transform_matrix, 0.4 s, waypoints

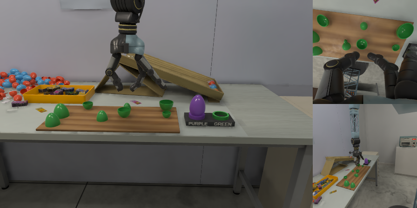R 610 -141 132, 0 4 -100, 15 -99 -4, 21, tips 0 -27 176, 30 120 162, 0 17 177, -30 124 158. Camera -148 -324 355, 93 10 -35, 11 -99 1
matrix: 0.989 0.148 -0.001 0.610 0.148 -0.988 0.038 -0.141 0.004 -0.038 -0.999 0.132; gripper: 0.021; thumb: 0.000 -0.027 0.176; index: 0.030 0.120 0.162; middle: 0.000 0.017 0.177; ring: -0.030 0.124 0.158

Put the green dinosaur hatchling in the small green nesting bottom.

matrix: 0.985 0.173 -0.006 0.606 0.173 -0.983 0.055 -0.052 0.003 -0.055 -0.998 0.089; gripper: 0.016; thumb: 0.000 -0.022 0.175; index: 0.030 0.124 0.156
